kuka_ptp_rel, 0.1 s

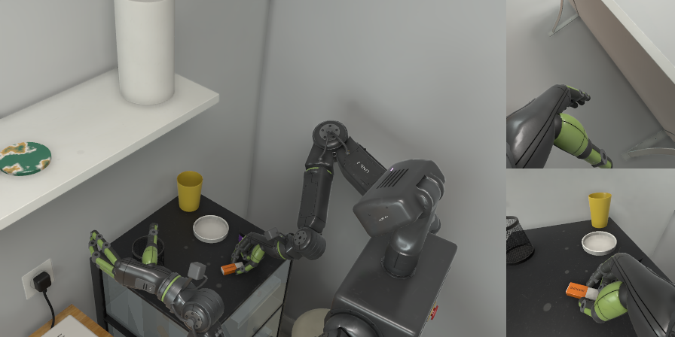R joints 102 28 -120 140 -150 89 -7, 409 -53 893, 38 50 -78, 80 -60 0, 9, tips 17 30 124, 16 64 124, 6 43 74, -10 40 66, -21 39 60. L joints 29 21 3 136 10 -64 107, 512 244 1186, 79 -59 17, -59 -80 -8, 96, tips 15 12 123, 21 -106 124, 4 -106 125, -13 -107 122, -28 -104 102. Torso joints 351. Camera -73 860 2011, 36 -71 -61, -85 -51 9

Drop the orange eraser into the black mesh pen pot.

R: PTP_REL {A1 0.40, A2 -0.02, A3 0.48, A4 0.08, A5 0.70, A6 0.03, A7 -0.20}
R: GRIP(0.0)
R: SET_thumb({thumb_x 0.4, thumb_y 2.5, thumb_z -0.7})
R: SET_index({index_x 0.7, index_y -3.1, index_z -1.4})
L: PTP_REL {A1 -0.01, A2 0.01, A3 0.02, A4 0.05, A5 0.01, A6 -0.03, A7 0.01}
